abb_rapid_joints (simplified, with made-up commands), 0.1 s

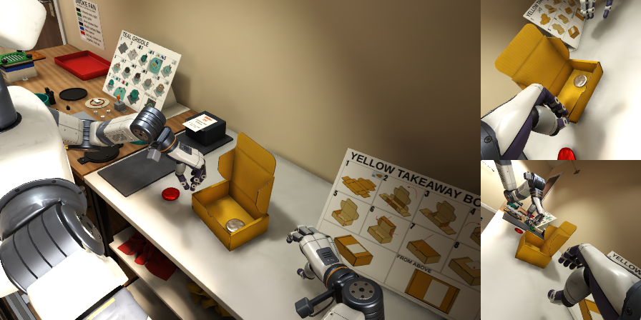R joints 24 56 -23 86 129 -66 -79, 526 -271 916, 16 57 -81, 23 78 59, 60, tips 15 9 124, 21 84 125, 4 84 126, -13 85 122, -28 87 109. L joints 36 35 -47 132 35 -91 37, 441 82 912, 0 1 -100, -88 47 1, 2, tips 16 -36 124, 21 -51 126, 4 -54 125, -13 -52 122, -28 -53 109. Torso joints 683. Base. Camera 72 -609 1575, 50 64 -59, 81 -58 6
T_ROB_R: MoveAbsJ [23.8,55.7,-22.9,86.1,128.9,-66.4,-79.3], v10, fine, tool0;
T_ROB_R: g_MoveTo 59.9;
T_ROB_R: Set_thumb [14.8,9.2,123.9];
T_ROB_R: Set_index [21.0,84.0,125.0];
T_ROB_R: Set_middle [3.8,84.2,125.5];
T_ROB_R: Set_ring [-12.8,84.8,121.7];
T_ROB_R: Set_little [-28.0,87.1,109.4];
T_ROB_L: MoveAbsJ [36.3,35.1,-47.0,131.7,34.7,-90.8,36.7], v10, fine, tool0;
T_ROB_L: g_MoveTo 2.0;
T_ROB_L: Set_thumb [15.5,-35.7,124.3];
T_ROB_L: Set_index [21.1,-51.2,125.9];
T_ROB_L: Set_middle [4.1,-54.4,125.5];
T_ROB_L: Set_ring [-12.6,-52.0,121.6];
T_ROB_L: Set_little [-27.8,-53.4,109.3];
Set_torso [682.9];
Set_base [0.0,0.0,0.0];

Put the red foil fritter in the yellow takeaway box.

T_ROB_R: MoveAbsJ [23.8,55.8,-22.9,86.3,128.9,-66.3,-79.2], v10, fine, tool0;
T_ROB_R: g_MoveTo 60.2;
T_ROB_R: Set_thumb [14.9,9.0,123.9];
T_ROB_R: Set_index [21.0,83.7,125.1];
T_ROB_R: Set_middle [3.8,83.4,124.7];
T_ROB_R: Set_ring [-12.9,84.4,121.7];
T_ROB_R: Set_little [-28.0,86.9,109.5];
T_ROB_L: MoveAbsJ [33.8,39.4,-44.5,133.8,35.5,-89.4,37.3], v200, fine, tool0;
T_ROB_L: g_MoveTo 46.7;
T_ROB_L: Set_thumb [14.5,-10.1,124.3];
T_ROB_L: Set_index [21.1,-80.3,126.0];
T_ROB_L: Set_middle [4.1,-81.3,125.5];
T_ROB_L: Set_ring [-12.6,-82.0,122.1];
T_ROB_L: Set_little [-27.4,-82.3,109.8];
Set_base [0.0,-0.1,0.0];
